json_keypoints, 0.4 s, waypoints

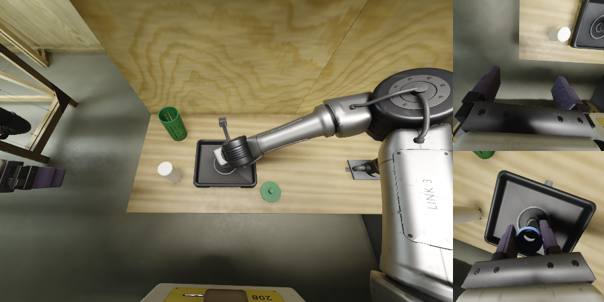R 452 18 180, 37 25 -89, 51 -86 -3, 41. L 291 408 407, 23 -4 -97, -9 -100 2, 94. Base. Head 2 66. Camera 219 2 714, 41 1 -91, 3 -100 0
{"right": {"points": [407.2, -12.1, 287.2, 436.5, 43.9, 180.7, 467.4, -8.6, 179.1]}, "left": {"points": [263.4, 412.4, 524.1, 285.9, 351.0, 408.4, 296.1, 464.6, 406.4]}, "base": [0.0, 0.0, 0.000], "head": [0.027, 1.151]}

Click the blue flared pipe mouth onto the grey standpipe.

{"right": {"points": [409.1, -17.4, 284.3, 441.8, 32.5, 177.4, 466.3, -9.4, 176.3]}, "left": {"points": [263.5, 411.9, 524.0, 286.1, 350.5, 408.3, 296.3, 464.1, 406.2]}, "base": [0.0, -0.1, 0.000]}
